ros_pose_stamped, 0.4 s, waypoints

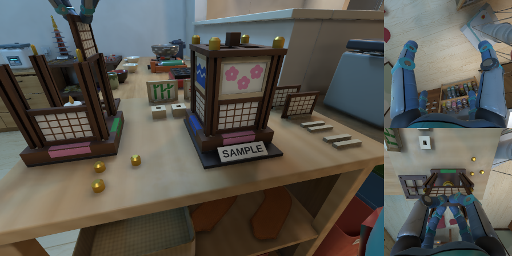R 542 -143 248, 0 0 -100, -30 95 0, 10, tips 0 -11 123, 11 0 122, 0 13 123, -13 0 122. L 337 381 332, 0 0 -100, 0 -100 0, 126, tips 0 73 123, 73 0 123, 0 -73 123, -73 0 123. Base. Head -41 30. Camera 146 -59 228, 66 -57 -50, -65 -76 0
right_pose: {position: {x: 0.5424, y: -0.1433, z: 0.2475}, orientation: {x: -0.150, y: 0.989, z: 0.001, w: 0.002}}
right_gripper: {position: 0.0097}
right_thumb: {thumb_x: 0.0000, thumb_y: -0.0106, thumb_z: 0.1227}
right_index: {index_x: 0.0111, index_y: 0.0000, index_z: 0.1219}
right_middle: {middle_x: 0.0000, middle_y: 0.0125, middle_z: 0.1229}
right_ring: {ring_x: -0.0130, ring_y: 0.0000, ring_z: 0.1219}
left_pose: {position: {x: 0.3372, y: 0.3811, z: 0.3324}, orientation: {x: 1.000, y: 0.000, z: -0.001, w: 0.000}}
left_gripper: {position: 0.1261}
left_thumb: {thumb_x: 0.0000, thumb_y: 0.0727, thumb_z: 0.1231}
left_index: {index_x: 0.0728, index_y: 0.0000, index_z: 0.1231}
left_middle: {middle_x: 0.0000, middle_y: -0.0728, middle_z: 0.1231}
left_ring: {ring_x: -0.0728, ring_y: 0.0000, ring_z: 0.1231}
base: {forward: 0.0000, left: 0.0000, turn_left: 0.000}
head: {pan: -0.711, tilt: 0.522}

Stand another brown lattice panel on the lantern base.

right_pose: {position: {x: 0.5422, y: -0.1433, z: 0.1682}, orientation: {x: -0.150, y: 0.989, z: 0.001, w: 0.002}}
right_gripper: {position: 0.0000}
right_thumb: {thumb_x: -0.0010, thumb_y: 0.0084, thumb_z: 0.1107}
right_index: {index_x: -0.0119, index_y: 0.0000, index_z: 0.1069}
right_middle: {middle_x: -0.0030, middle_y: -0.0155, middle_z: 0.1028}
right_ring: {ring_x: 0.0120, ring_y: 0.0000, ring_z: 0.1049}
left_pose: {position: {x: 0.3371, y: 0.3811, z: 0.3325}, orientation: {x: 1.000, y: 0.000, z: 0.000, w: 0.000}}
